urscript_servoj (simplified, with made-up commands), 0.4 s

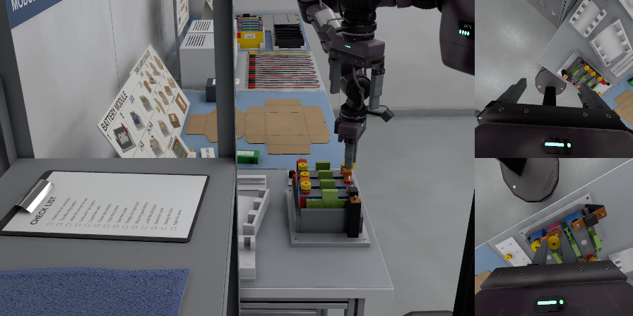R joints 75 51 -103 120 -73 -20 -148, 345 -181 173, 0 0 -100, 82 57 0, 25. L joints 121 5 -111 79 -79 34 161, 512 -4 438, 0 0 -100, 0 -100 0, 110. Torso joints 915. Base. Camera 1296 849 829, -46 -78 -42, -86 51 -2
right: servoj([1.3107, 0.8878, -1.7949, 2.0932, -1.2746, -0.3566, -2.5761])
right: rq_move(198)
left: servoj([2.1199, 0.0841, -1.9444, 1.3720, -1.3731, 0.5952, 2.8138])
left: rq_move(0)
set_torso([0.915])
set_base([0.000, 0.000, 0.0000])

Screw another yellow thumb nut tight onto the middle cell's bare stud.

right: servoj([1.3509, 0.8457, -1.8610, 2.0602, -1.2284, -0.3420, -2.6295])
right: rq_move(221)
left: servoj([2.1192, 0.0832, -1.9444, 1.3711, -1.3726, 0.5953, 2.8138])
